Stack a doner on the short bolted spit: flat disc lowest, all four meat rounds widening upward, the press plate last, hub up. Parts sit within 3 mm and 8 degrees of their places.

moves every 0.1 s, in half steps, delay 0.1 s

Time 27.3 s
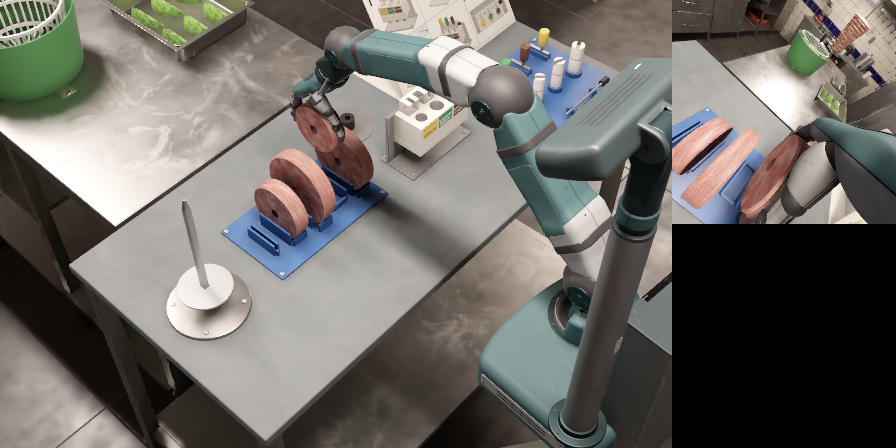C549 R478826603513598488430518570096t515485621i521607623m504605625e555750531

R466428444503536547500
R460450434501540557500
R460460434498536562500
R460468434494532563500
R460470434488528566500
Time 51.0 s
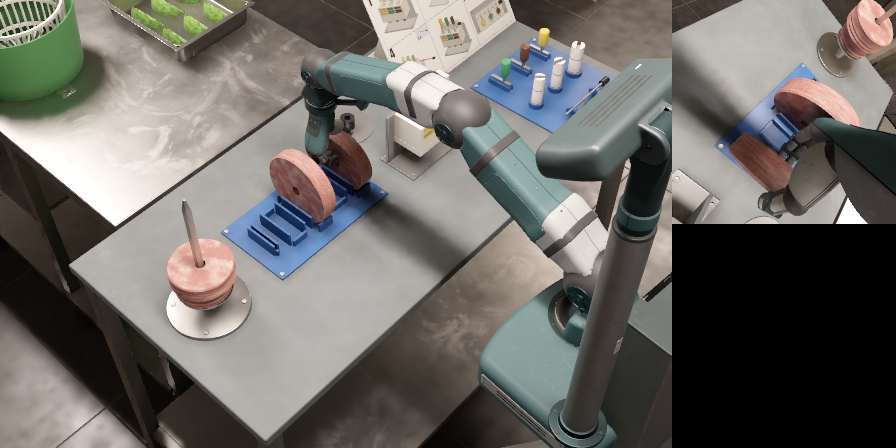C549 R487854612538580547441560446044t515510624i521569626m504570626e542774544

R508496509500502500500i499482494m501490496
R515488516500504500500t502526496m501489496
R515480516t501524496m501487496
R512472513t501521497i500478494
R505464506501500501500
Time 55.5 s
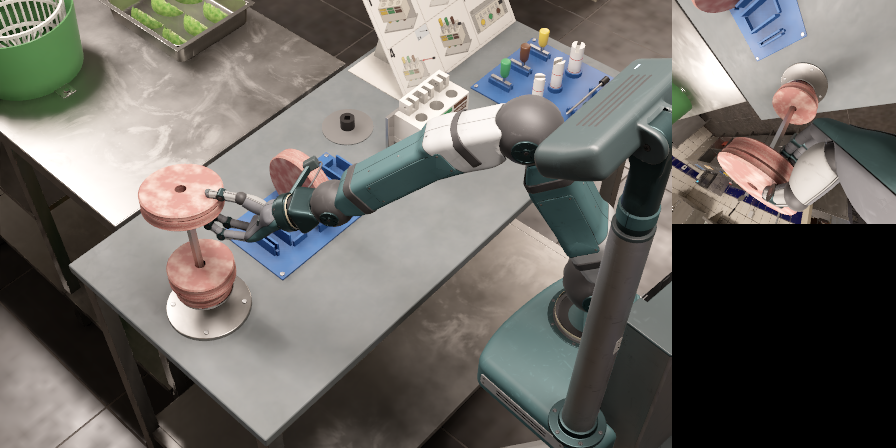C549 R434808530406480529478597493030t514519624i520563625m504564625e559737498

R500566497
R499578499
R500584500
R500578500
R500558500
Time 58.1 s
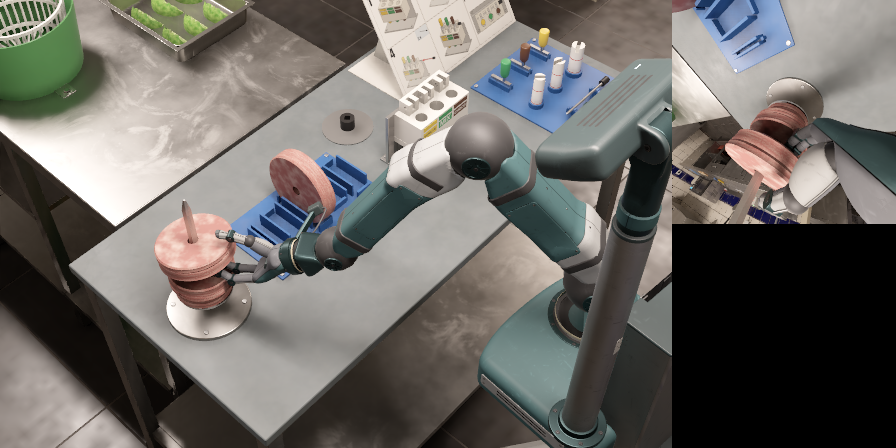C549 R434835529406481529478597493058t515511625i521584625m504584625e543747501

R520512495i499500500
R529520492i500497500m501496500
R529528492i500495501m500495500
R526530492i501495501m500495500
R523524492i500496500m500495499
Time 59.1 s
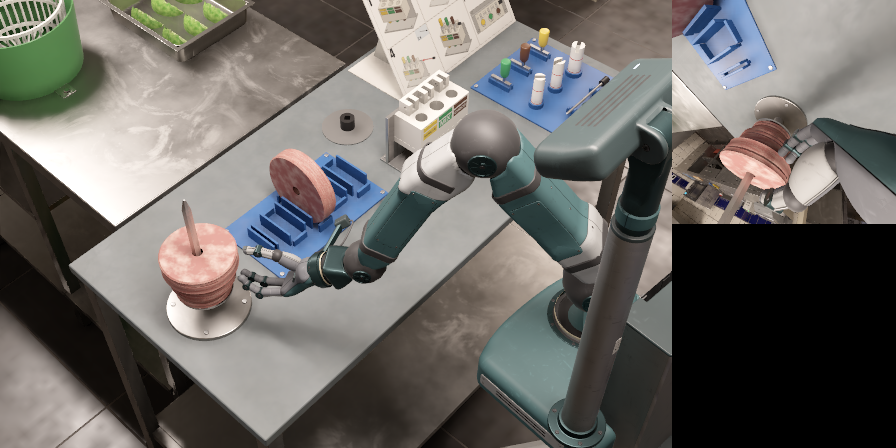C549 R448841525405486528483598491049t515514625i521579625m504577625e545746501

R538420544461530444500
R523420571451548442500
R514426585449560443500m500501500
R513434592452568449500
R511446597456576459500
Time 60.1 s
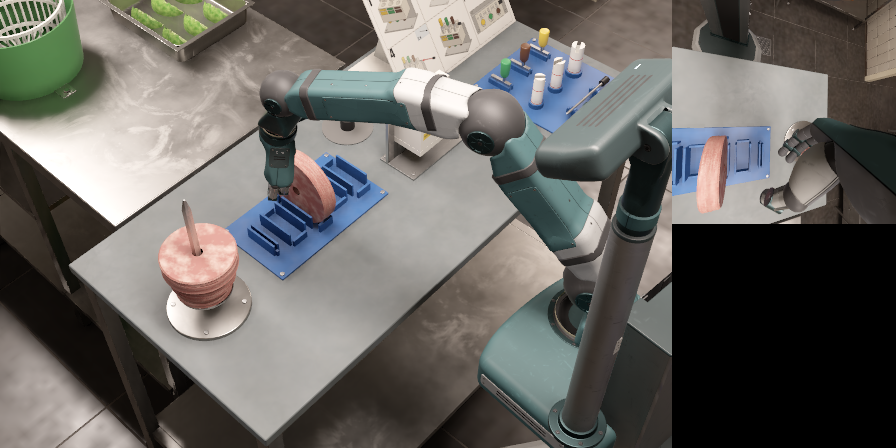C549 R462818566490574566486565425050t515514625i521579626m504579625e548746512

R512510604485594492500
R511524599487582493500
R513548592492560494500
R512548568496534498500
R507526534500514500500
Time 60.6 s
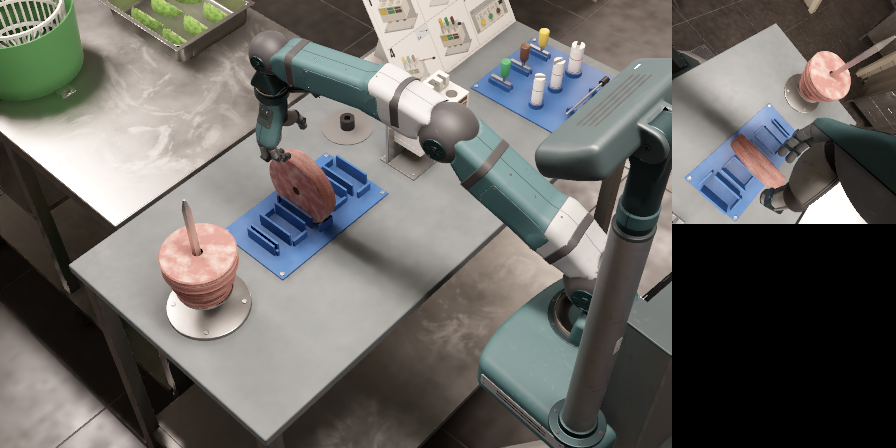C549 R467826590537580547442559444050t515514625i521579626m504579625e535769531

hold
hold
hold
R500500500500500500500
R500504500t500495500i500505500m500505500
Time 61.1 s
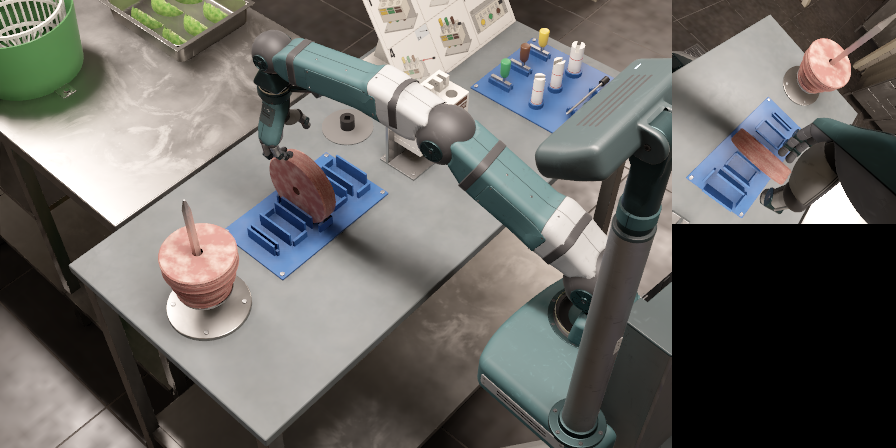C549 R467828592538580546440559446050t515514625i521579626m504579625e534773534

R500530500
R501560501
R503572503
R503568503i500501500
R501556501
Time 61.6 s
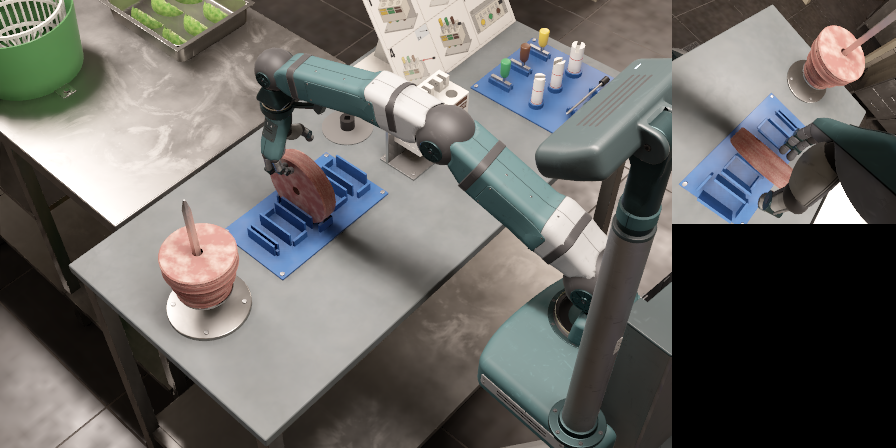C549 R468839592538580546440559446060t515509625i521584626m504584625e534773534

R500544500
R497534497
R496526493
R489514488500498500500
R486504485500496500500
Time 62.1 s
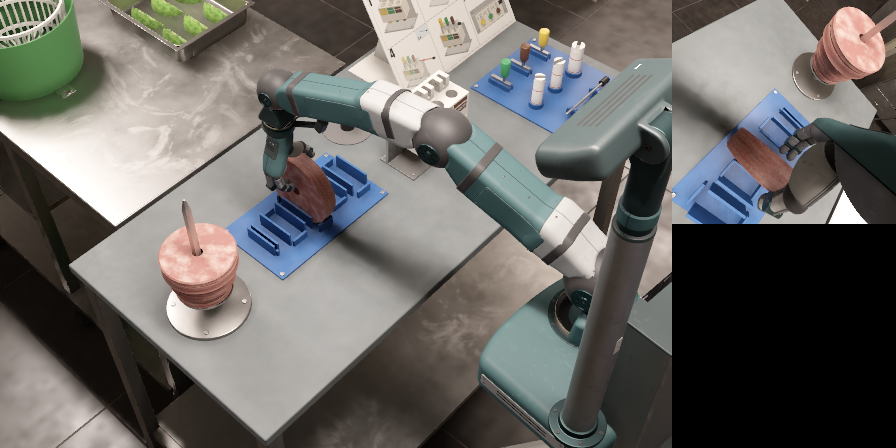C549 R467849592538580546440559446061t515508625i521584626m504584625e533775535

R489500488
Rt501502500
Rt501503500
Rt501504500
Rt500501500i500495500m500495500
Rt500499500
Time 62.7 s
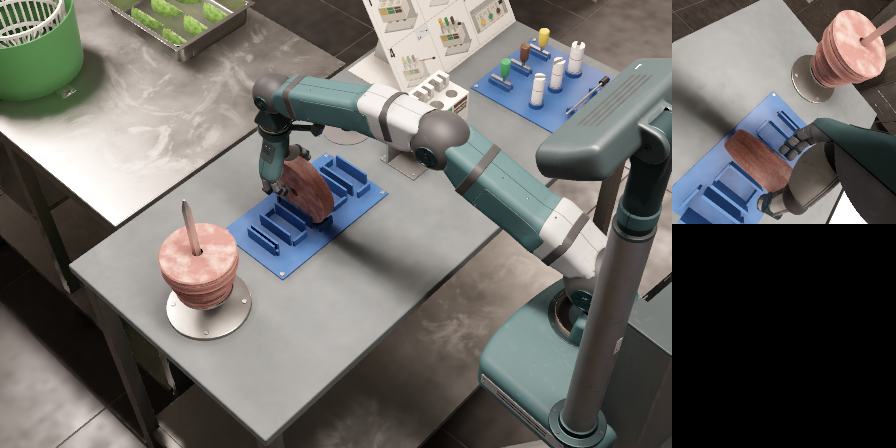C549 R465849590537580546441559445061t515508624i521584626m504584625e532776534

Ri500495500m500495500
Ri500495500m500495500
Ri500495500m500495500
Ri500495500m500495500
Ri500494500m500495500
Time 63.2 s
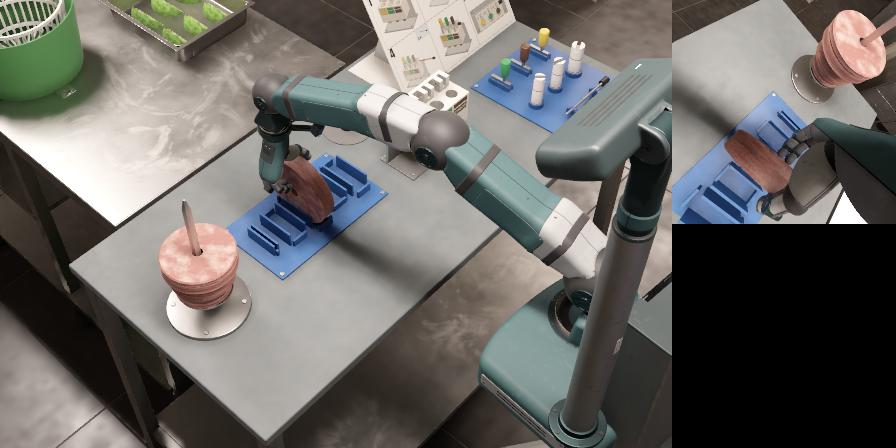C549 R465849590537580546441559445055t515506624i521576626m504575625e532776534

Ri500494500m500495500
Ri500494500m500495500
Ri500494500m500495500
Ri500494500m500495500
Rt500502500i500498500m500499500
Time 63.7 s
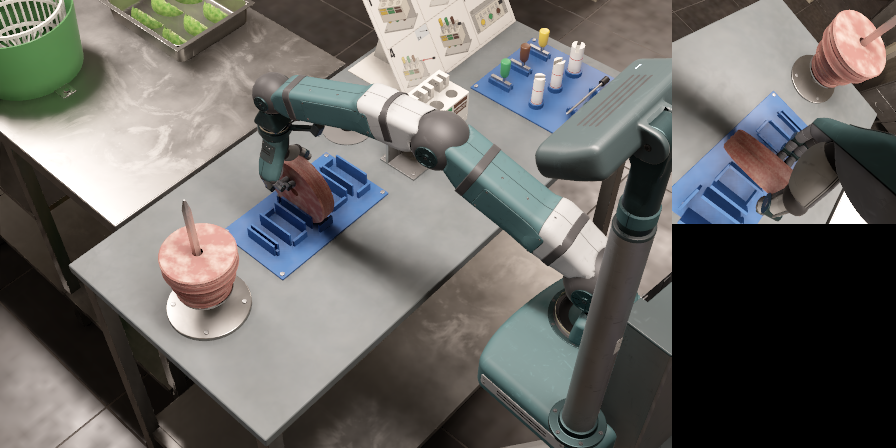C549 R465850590537580546441559445048t515505624i521567626m504568626e532776534

Rt501513500i500493498m500497499
Rt501525498i500487495m500495497
R503498503t502531495i499482493m500491496
R510494510500502500500t502528496i499482494m500490496
R516488517500504500500t502527496i499479494m501486496
R515478516t501524496i499477493m501484495
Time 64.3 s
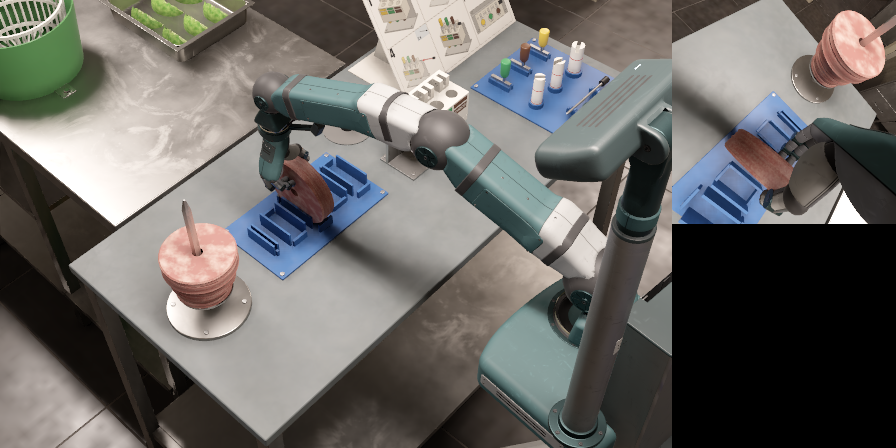C549 R466849590537580546441559445042t515513624i521569626m504571626e532775534

R511470512i499475492
R505462506500500500500
R499462499500498500500
R490464490500496500500
R485466484500496500500
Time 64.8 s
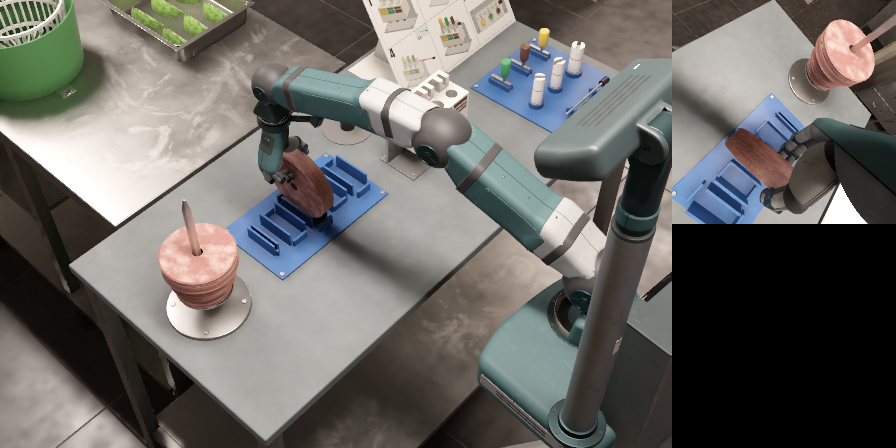C549 R465843590537580546441559445041t516515624i522569626m505571626e533774534

R488464484500496500500
R490452487500492500500
R496424490501470499500t501521496i498477492m500486496
R498396489504444499500t501523495m500489497
R502384490506430500500
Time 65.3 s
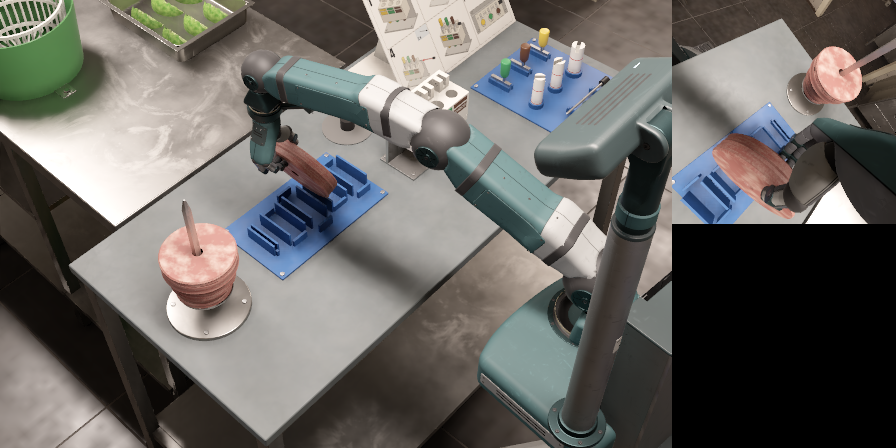C549 R462830586530580552451560437030t516517624i520561625m504561624e532773531

R506392492506426500500
R507420493508426500500
R509446492511426503500t500526494i501481493m500492497
R509458492513426505500
R509458492515426505500
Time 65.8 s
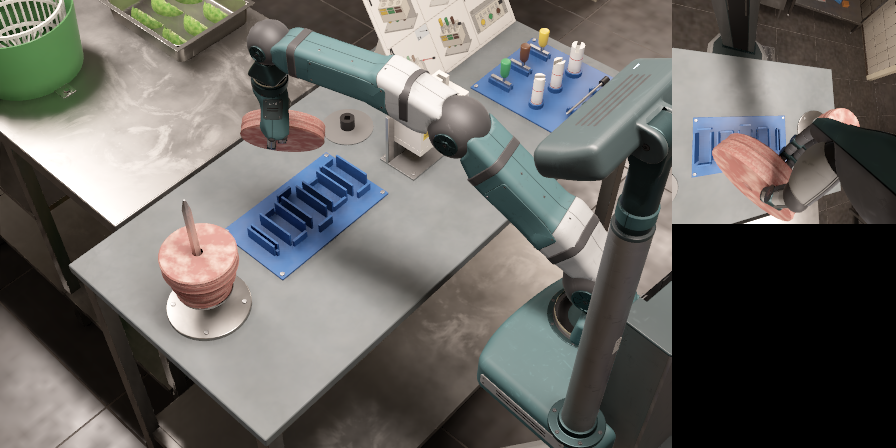C549 R461810584488575565499565424030t516516624i521561625m504561625e538761526

R507458493518428505500
R505460490521430508500
R498466474531438518500
R490474454537446531500
R482480434542460545500
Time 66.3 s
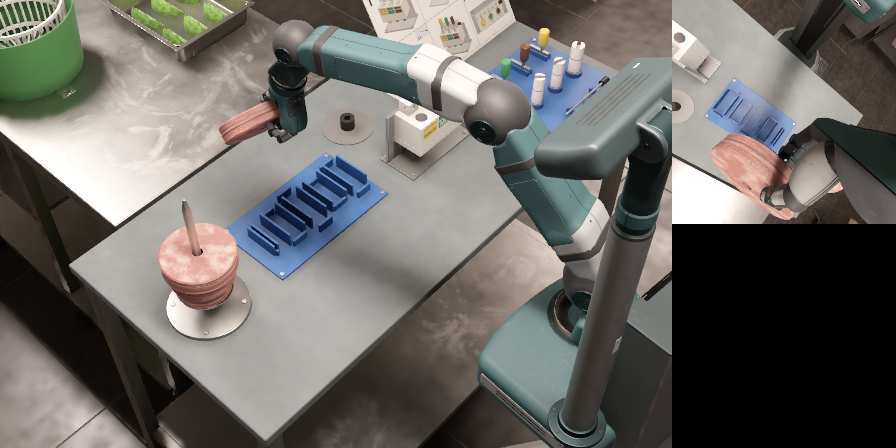C549 R458801579442558557532581450030t516516624i522561626m504561625e551746517

R477488423542470556500
R473494419541476561500
R470496416538476561500t499526494
R465496407532476555500
R459498398524478546500
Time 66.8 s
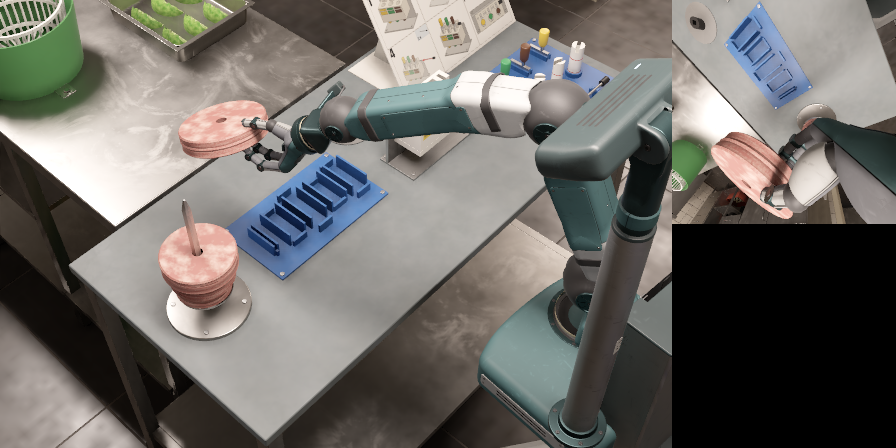C549 R449797559413503548496599488030t516516624i522561626m504561625e569734502

R455500397515480533500
R455504400508480523500
R455504402505482517500
R459502410504482516500
R474500440
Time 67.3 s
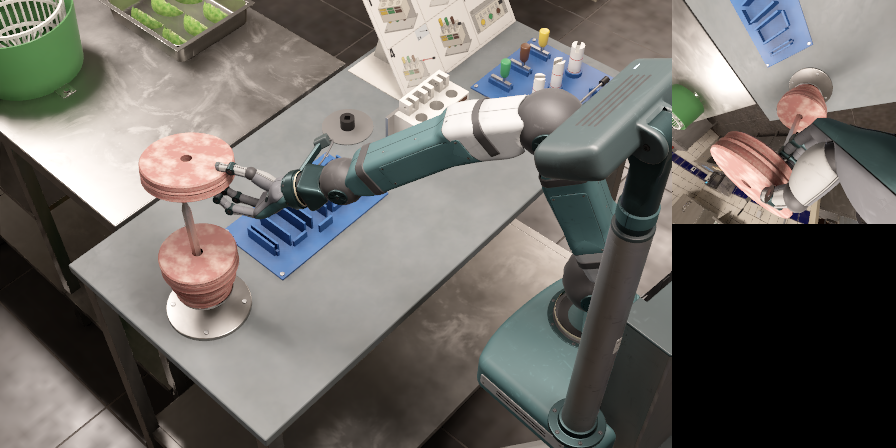C549 R438798533407479531476597494030t516516624i522561626m504561625e566734498

hold
hold
R500494500501500504500
R500498500
R506512500501500501500
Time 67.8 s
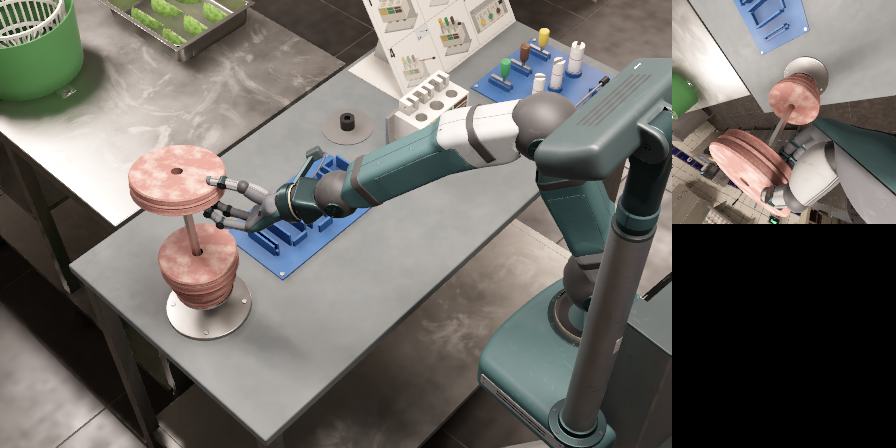C549 R435798528407477528474596493030t516516624i522561626m504561625e564735497

R511528503501500499500
R510536505
R506538503501502501500
R501542501
R501550499500500503500
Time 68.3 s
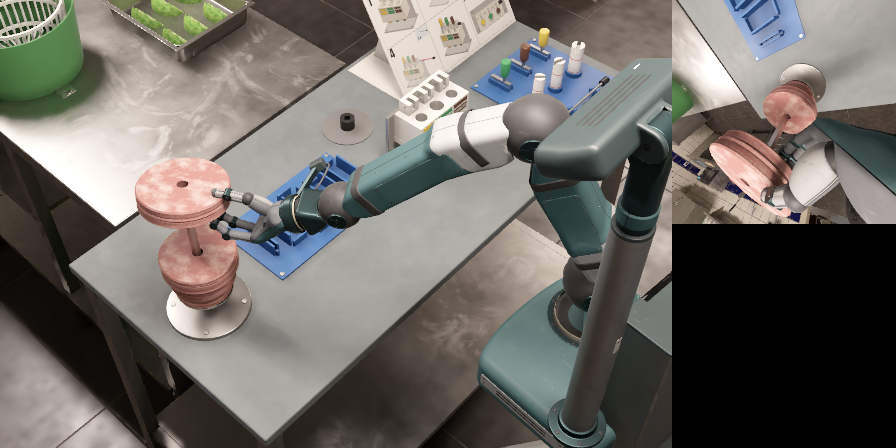C549 R437807528406479528476597493030t515516624i522561626m504561625e562736497

R501560499
R501566499
R500566500503500503500
R501558501
R501534501
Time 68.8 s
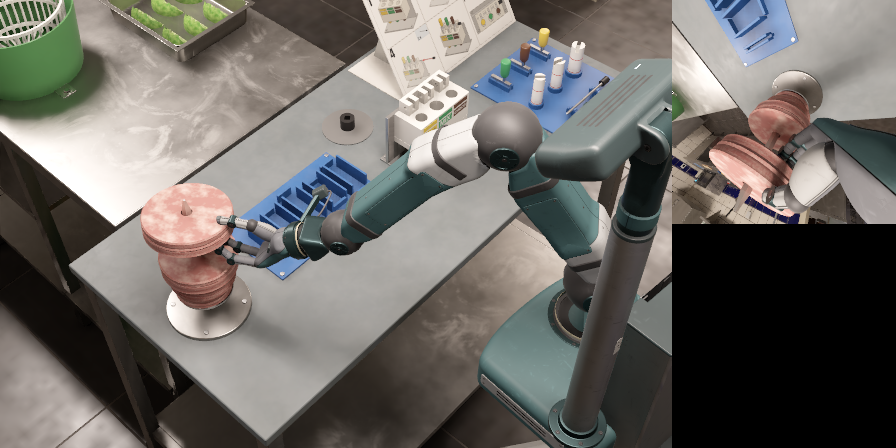C549 R437824527406479528476597493030t514516624i522561625m504562625e552741499

R501510501
hold
hold
hold
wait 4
R503496503500500500500t501513498i499490497m501495499
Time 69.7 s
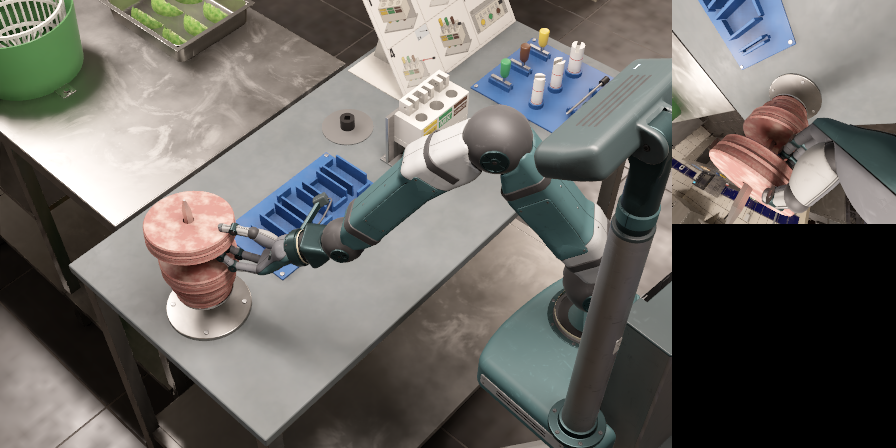C549 R437827527406479528476597493030t514516624i522561625m504562625e549743500

Rt501500500i500499500m500499500
Rt500498500i500502500m500502500
R500498503t500496500i500504500m499504500
Rt500493499i500514499m500512499
Rt501492500i499517499m500512499
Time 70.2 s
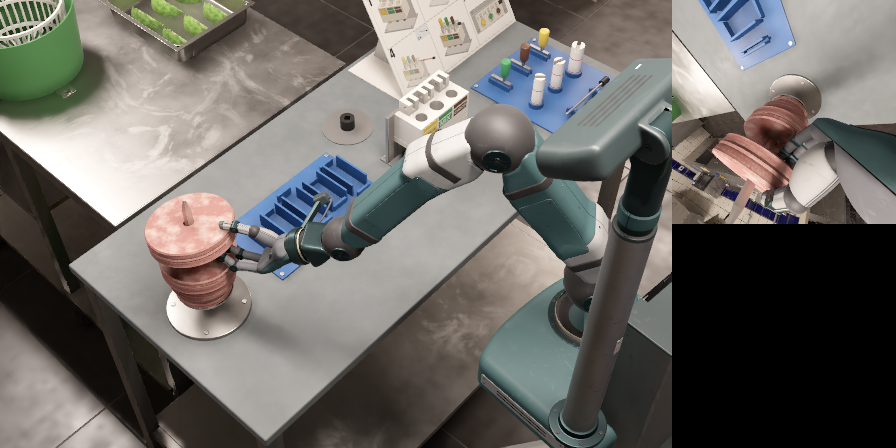C549 R437827528406479528477597493039t514512624i522566626m504567626e549742500

Rt501499500i499517498m501515499
Rt501506500i499511498m501510499
R507504499i499502500m501506499
R519512496i500497501m501500500
R526522492i500495501m500497500
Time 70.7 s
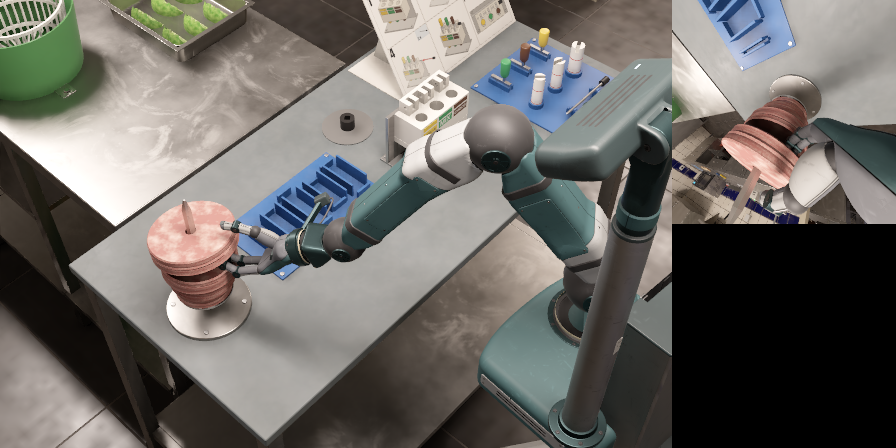C549 R438827528406479528476597493059t515513624i521586624m504587624e549743500

R529530492i500494501m500496501
R526530492i500495500
R523518495i500494500m500495500
R527510494i500495500m500495500
R531502492i500495500m500495500
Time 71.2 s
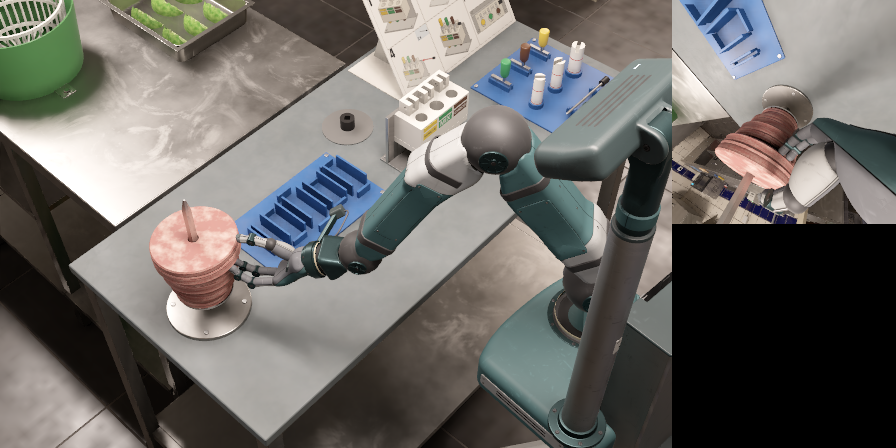C549 R445834526406479528476597493054t515514624i521581625m504583625e549743500

R541494503497502494500m500495500
R554486529493508481500i500498500m500498500
R556480560481520477500i500502500
R547480582461538482500m500501500
R534484597445552488500
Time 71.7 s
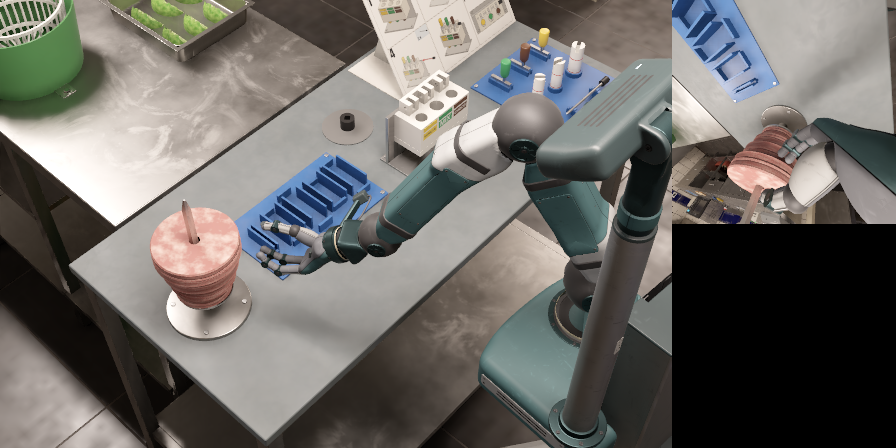C549 R457831533408493538486598485049t515514624i521578625m505578625e559737499

R524486604437562494500
R519488608435568498500
R519486608438572501500
R517486608440574504500
R517488608445574505500
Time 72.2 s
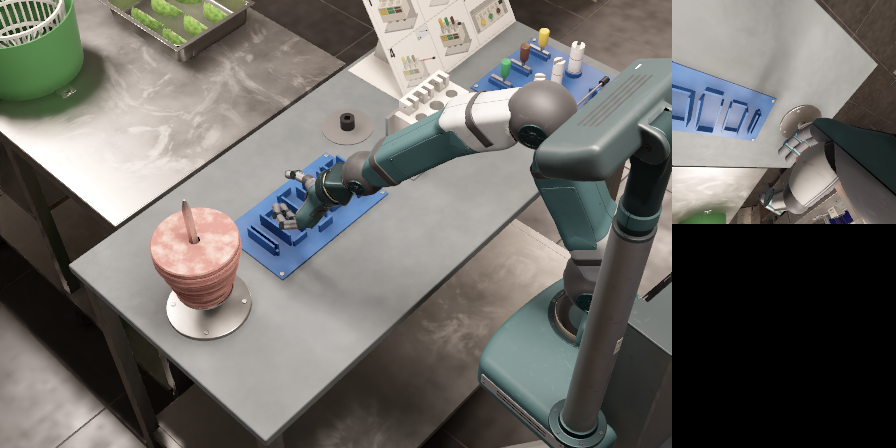C549 R464829561444529578467578447050t515514624i521579625m505579625e564736504

R519490611447576508500
R521490612450578511500
R522490617454580516500
R523492618458580520500
R528494620462582524500
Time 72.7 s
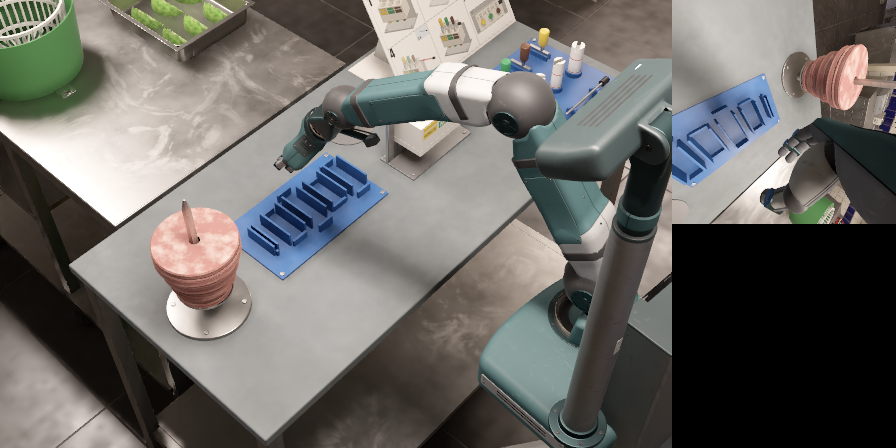C549 R471828590496564577424548457050t515514624i521579625m505579625e559741515

R530494623465582527500
R533496623468582530500
R534496624469582532500
R536496626471582533500
R536496626472582535500
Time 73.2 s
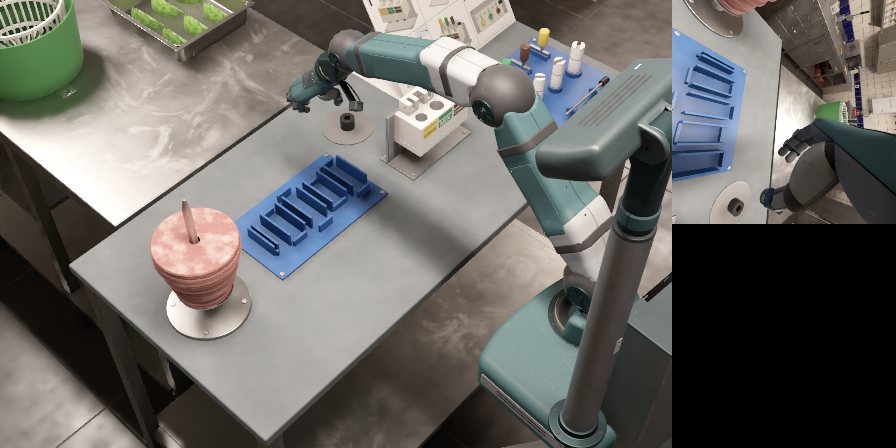C549 R480828620523587543403519514050t515514624i521579625m505579625e555751532

R537498627473580536500
R540502627475580537500
R538520616478572535500
R530548596484556526500
R521572569490538518500
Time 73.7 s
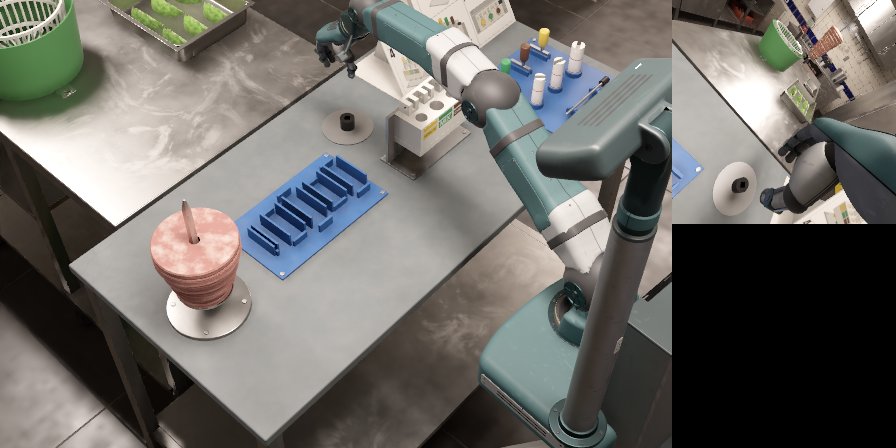C549 R490830650511599507432503573050t515514624i521579625m505579625e554771552

R510588540495518510500
R505592523501506504500
R502594514
R501594513
R501594513
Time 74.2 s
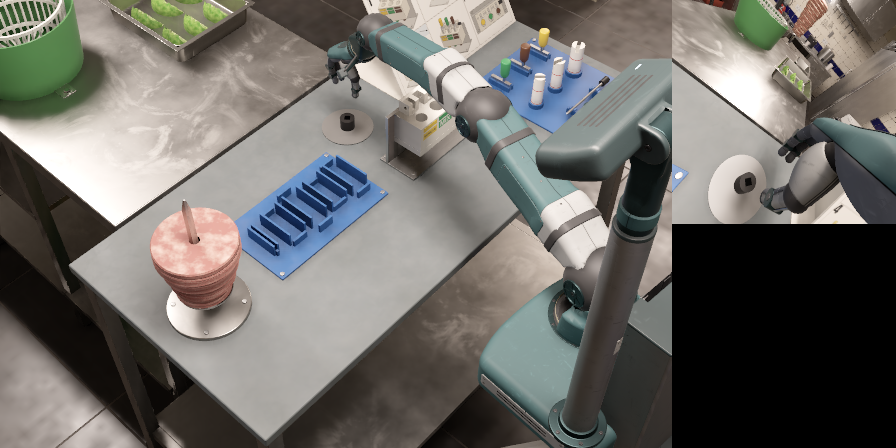C549 R492854658506600502442502581050t515514624i521579625m505579625e553787560

R501572510500500500500
R501536504
R499508501501500501500
hold
hold
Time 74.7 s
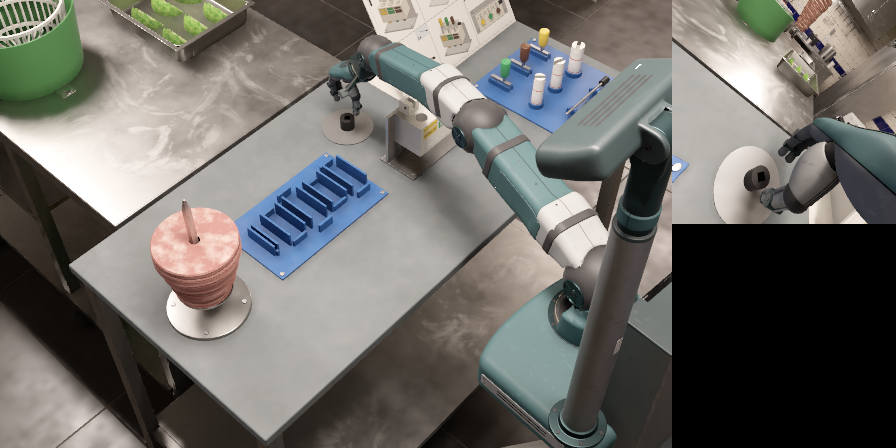C549 R492866660506600503442501582050t515514624i521579625m505579625e552796562

R500528500500502500500
R500556500500502503500
R499564501
R499550501
R500526500
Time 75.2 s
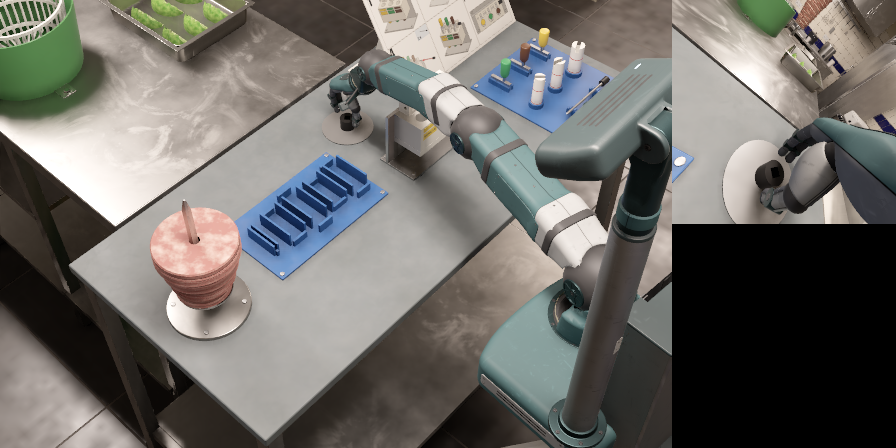C549 R491876660505600503443501582050t515514624i521579625m505579625e552800563

R500508500
R500500500
hold
Rt500505500i500495500m500495500
hold
Rt500505500i500495500m500495500
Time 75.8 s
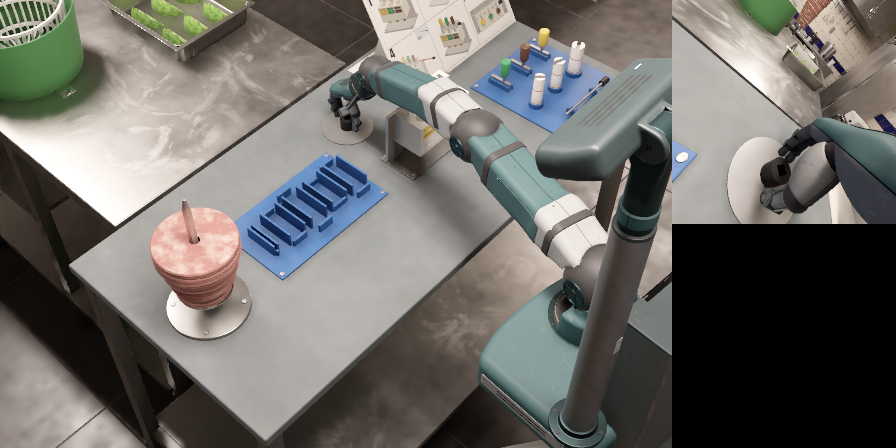C549 R491878660505600503443500582048t515515624i521578625m505578625e552803563

Rt500504500i500495500m500495500
Rt500504500i500495500m500495500
Ri500495500m500495500
Rt500504500i500495500m500495500
Rt500504500i500495500m499495500
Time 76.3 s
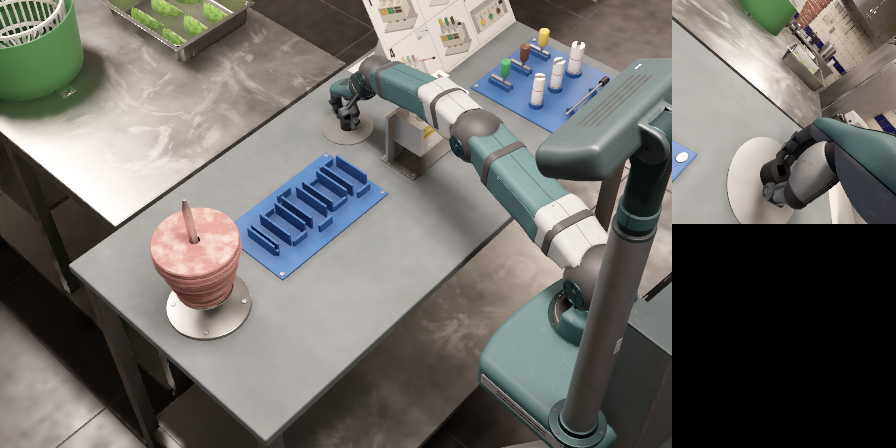C549 R491878660505600503443500582033t515521624i521570625m505570625e552803563

Rt500499500i500499500m499495500
Rm500495500
Rt500504499i500496499m500499499
Rt501512498i500492498m500498499
Rt501516497i500490497m500498498
Ri499491498m500497499
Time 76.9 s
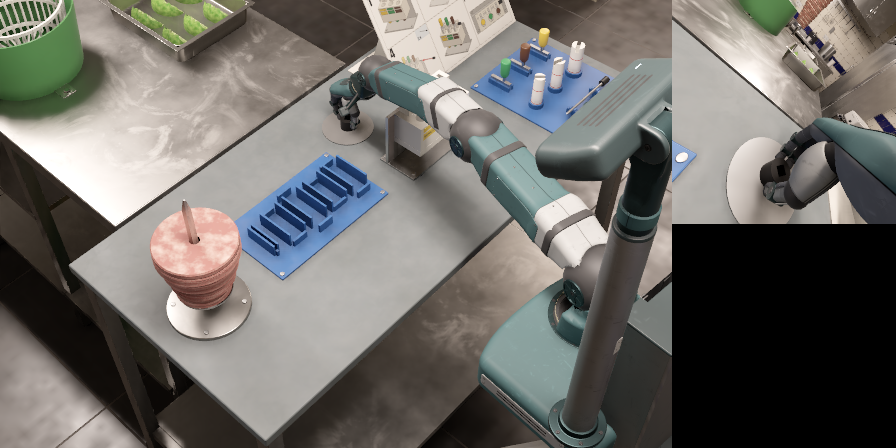C549 R491878660505600503443500582028t515523624i521567625m504565625e552803563

R500498500501496499500i499491498
R499498499507480487500m501496499
R497496497512464478500t501514497i500490497
R497490497510470482500i500489497
R499482499t501516496
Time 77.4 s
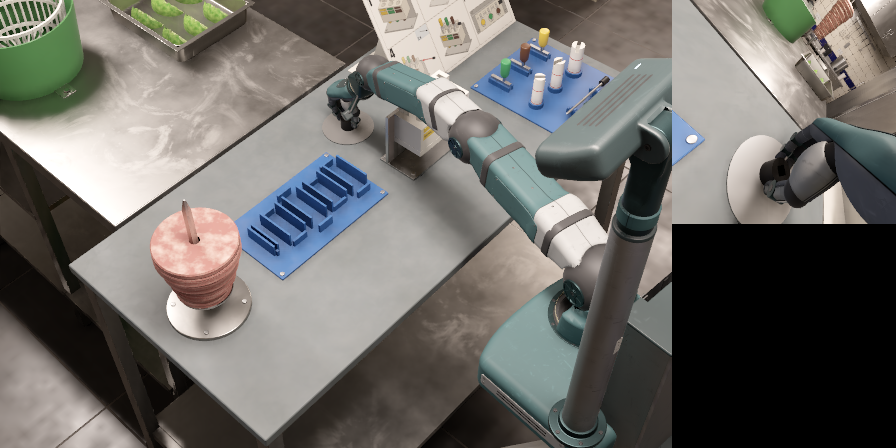C549 R491878660514599510430503572027t516523624i521567625m504565625e551803563

R500460500t501518496i499488497m500495498
R501436499t501519495i499487496
R503410494
R505394490t501518495
R506388489
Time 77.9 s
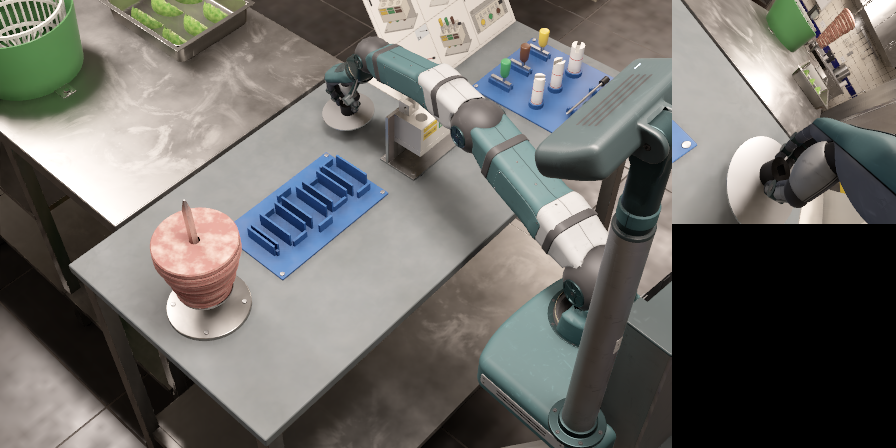C549 R492863659515598512429502570027t515524624i522567625m504565625e552795562

R507390487
R507390487
R506392486
R494400470500496500500
R478412447500492500500
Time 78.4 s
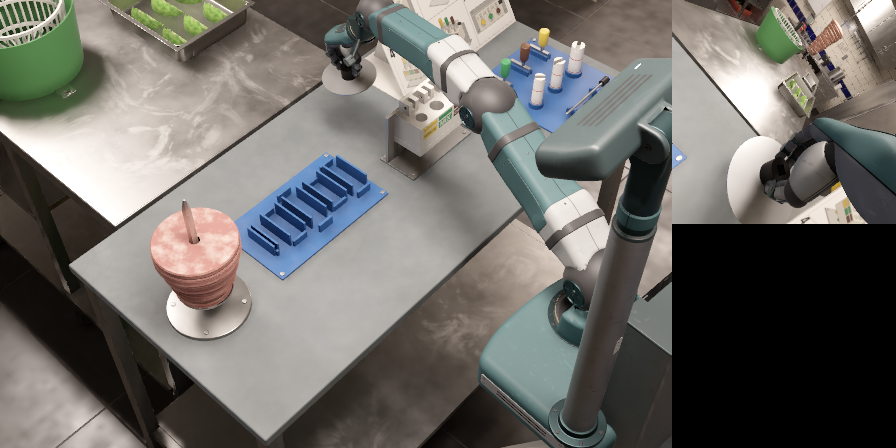C549 R493835656515598512429502570027t515524624i522567625m504565625e554779557

R457440419499488499500
R442466398499484499500
R434482389500482500500
R431482386500482500500
R431482386499482499500
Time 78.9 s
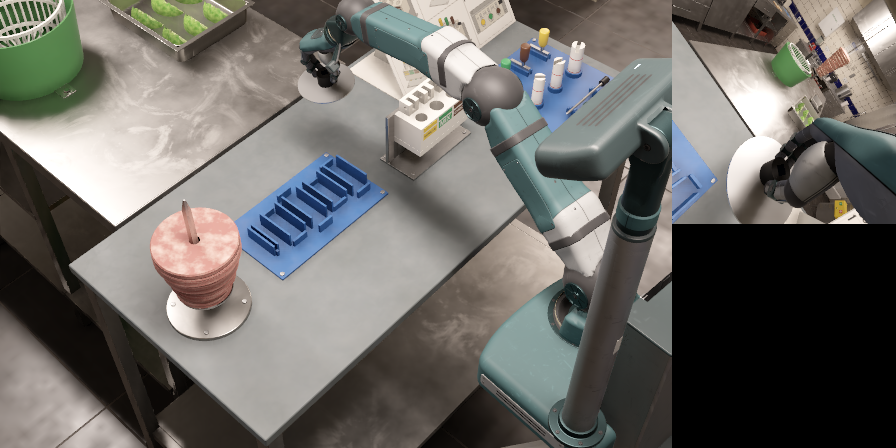C549 R480823633513598514420502560027t515524624i522567625m504565625e553762544

R430482388499480499500
R430482388500480500500
R430482385500480500500
R430482385499480501500
R430482385499480499500
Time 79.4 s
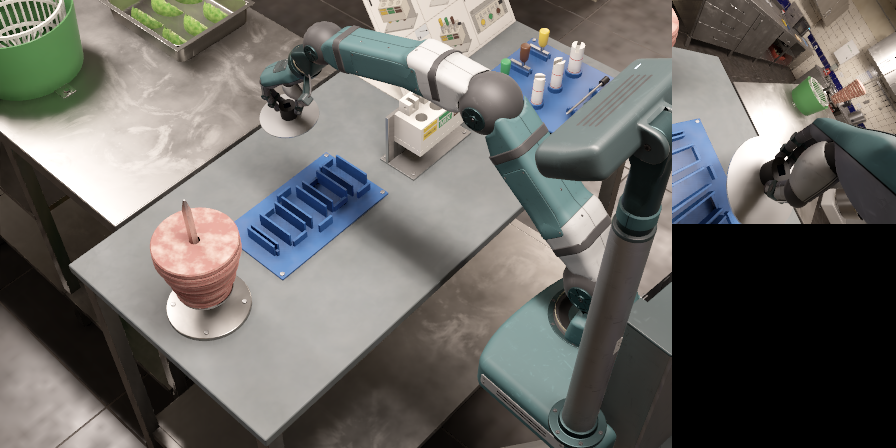C549 R462819604511598516410502544027t515524624i522567625m504565625e550753530

R431480386499478499500
R431474386500478500500
R435456391499480501500
R442438398499482501500
R446422405500484500500
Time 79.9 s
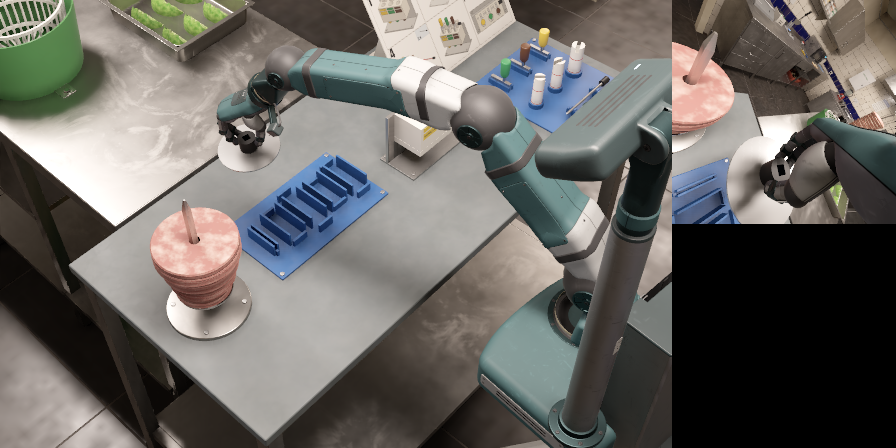C549 R444811575508598518404503526027t515524624i522567625m504565625e546750519

R450418409500484500500
R452432411500484500500
R452454408500484500500
R452478408500484500500
R453494412500484500500
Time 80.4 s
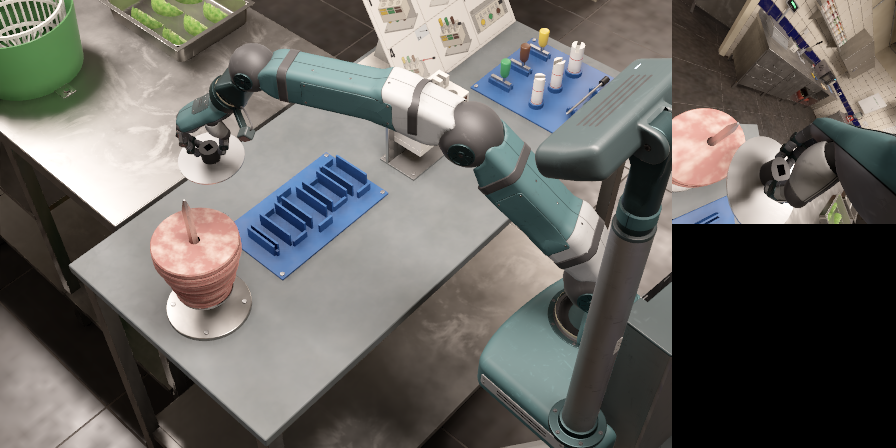C549 R431795552505598518401503511027t515524624i522567625m504565625e541752512

R454502414500486500500
R457502419500486500500
R473500448
R491500478
hold
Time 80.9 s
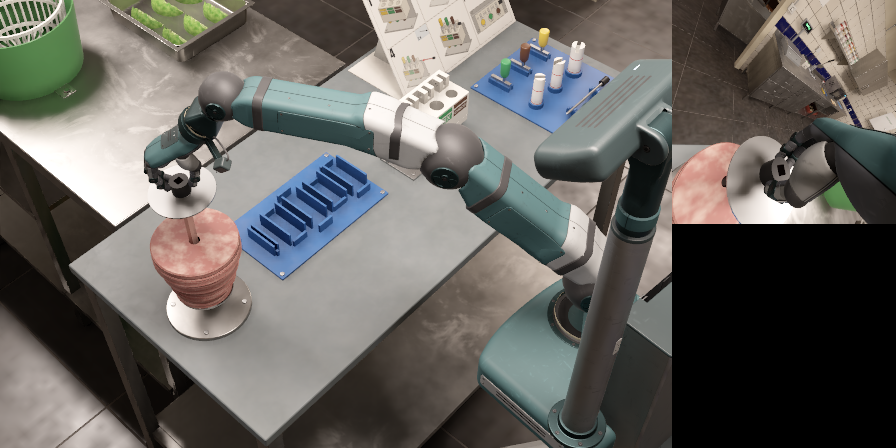C549 R421796534503598519400503500027t515524624i522567625m504565625e533757507

hold
R501498499500500500500
hold
hold
R500498500
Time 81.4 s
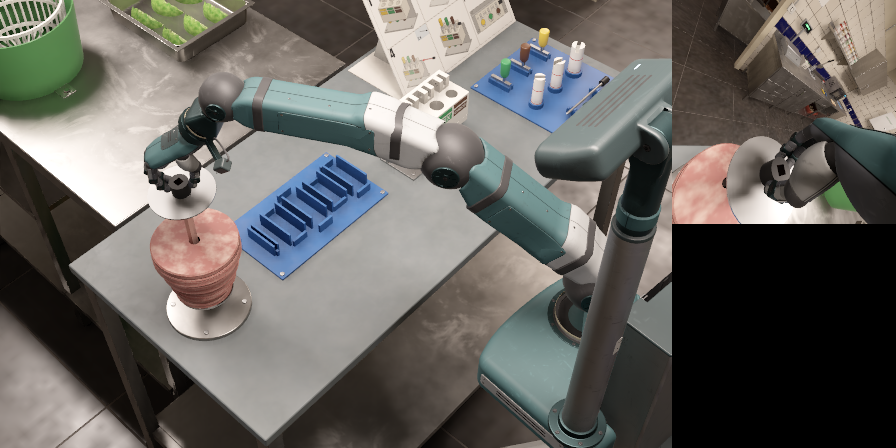C549 R421796534503598519400503500027t515524624i522567625m504565625e533757506

hold
hold
R503498500
hold
R500506500499502501500t503518495
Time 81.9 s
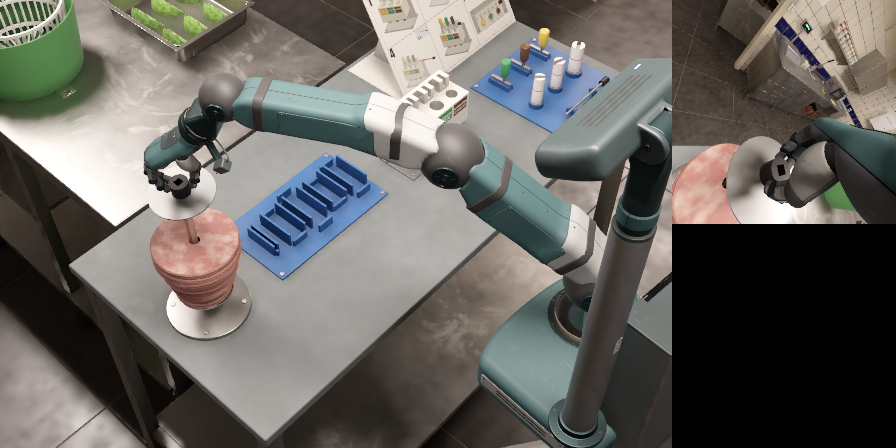C549 R421796534503598519400503500027t515524624i522567625m504565625e533757506

R499520499497504503500
R499528499497504503500
R500528500
R500528500
R501526501
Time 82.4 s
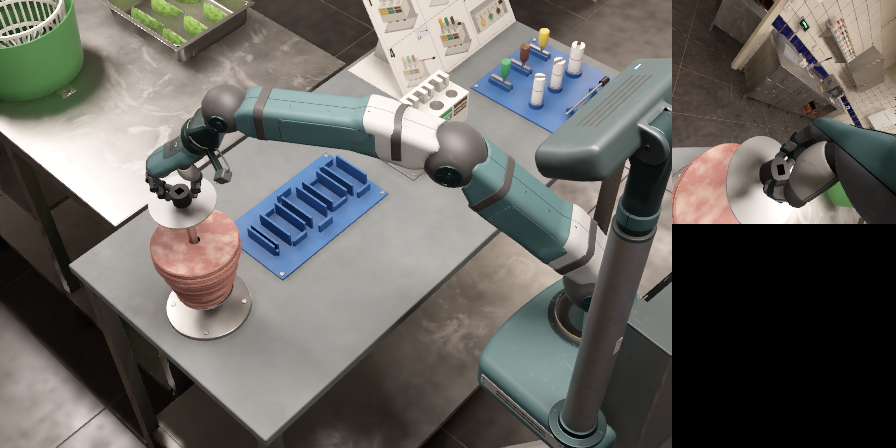C549 R421802534502599517400502503027t517524624i522567626m504564625e534756506

R503524500
R503524500
R500530500
R499532501t501518495
R499538501
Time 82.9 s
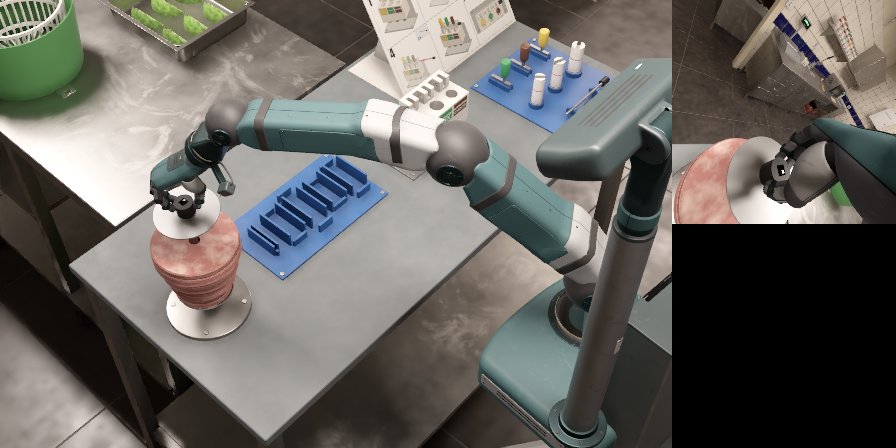C549 R421810534502599517400502502027t516524624i522566625m504564625e535756506

R500544500
R500550500
R499556501
R500552500
R500540500
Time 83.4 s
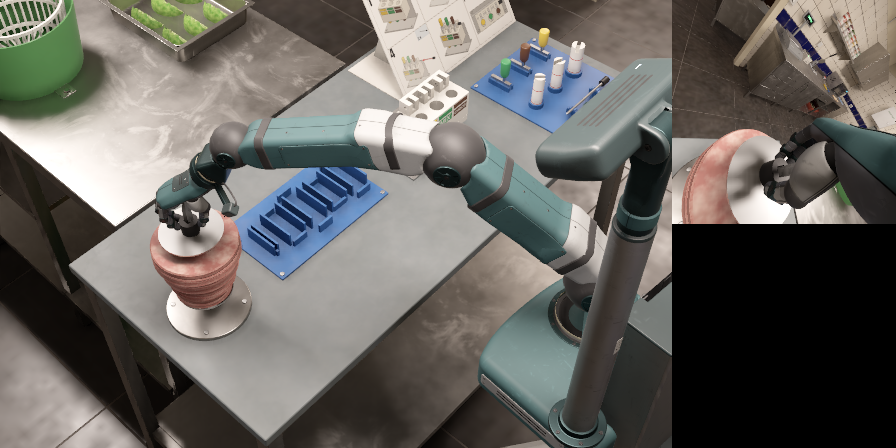C549 R421823534502599517400502503027t515523624i522566625m504564625e534757506

R500524500
R500510500
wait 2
R500504500t501510498i499494498m500498499
Rt500501500i500500501m500500501
Rt500498500i500502500m500502500
Rt500496500i500504500m500504500
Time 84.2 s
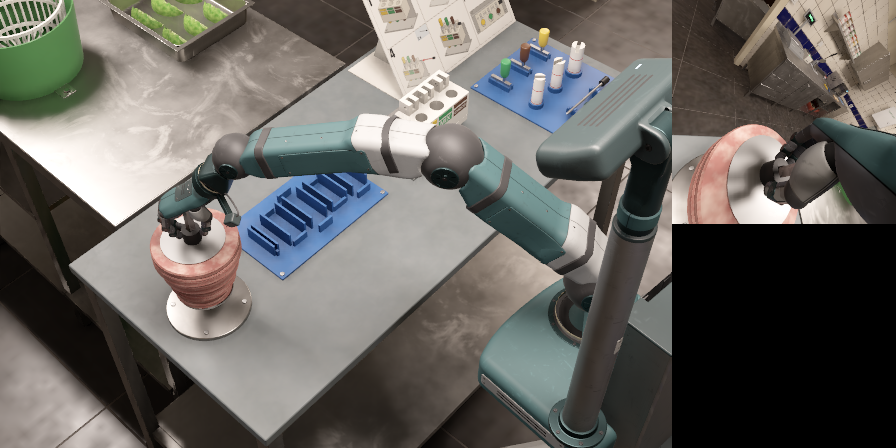C549 R421827534502599517400501503028t515522624i521566625m504564625e533757506

Rt501490499i500511499m500509499
Rt501490500i500512500m500514500
Rt500496500i500508500m500511500
hold
Rm500501500
